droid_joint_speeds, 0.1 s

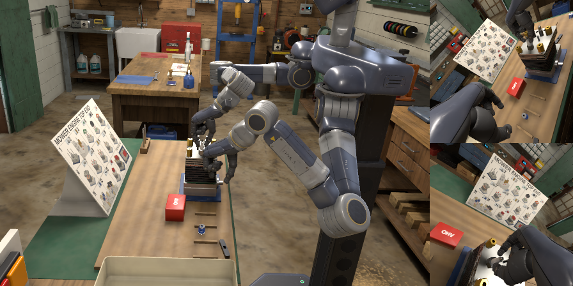R joints 6 86 -84 102 50 -106 100, 445 26 216, 0 0 -100, 98 -21 0, 6, tips 15 32 124, 16 62 125, 7 44 68, -10 41 61, -21 39 56. L joints 79 55 -60 121 74 -94 -9, 394 268 223, 0 0 -100, -82 57 0, 19, tips 14 -24 124, 15 -72 125, 6 -44 74, -10 -40 66, -21 -39 60. Torso joints 643. Base. Camera 456 1158 722, -4 -91 -41, -100 2 6

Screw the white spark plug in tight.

[0.86, -0.14, 0.10, 0.37, 0.19, 1.45, -2.12, 0.94, 0.000, 0.000, 0.000, 0.000, 0.000, 0.000, 0.000, 0.000, 0.000, 0.000, 0.000, 0.000, -0.005, -0.004, 0.011, 0.01, -0.01, -0.01, -0.01, -0.01, 0.01, -0.02, 0.80, 0.000, 0.000, 0.000, 0.000, 0.000, 0.000, 0.000, 0.000, 0.000, 0.000, 0.000, 0.000, 0.000, 0.000, 0.000, 0.004, 0.000, 0.000, 0.00]
